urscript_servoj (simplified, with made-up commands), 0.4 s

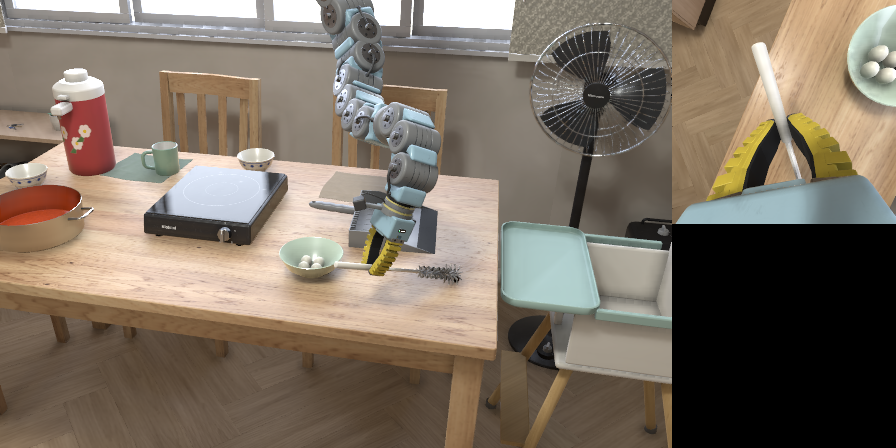R joints -48 12 15 18 2 -37 82, 685 191 93, 22 -31 -92, -80 -60 2, 10. Torso joints 314. Base. Camera 1860 351 819, -87 -18 -46, -20 98 0
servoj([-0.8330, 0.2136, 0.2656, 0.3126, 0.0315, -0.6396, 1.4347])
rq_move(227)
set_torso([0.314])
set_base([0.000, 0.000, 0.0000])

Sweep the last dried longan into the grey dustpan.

servoj([-0.9435, 0.2535, 0.2381, 0.2564, -0.0117, -0.5537, 1.1083])
rq_move(245)
set_base([0.000, 0.000, -0.0001])
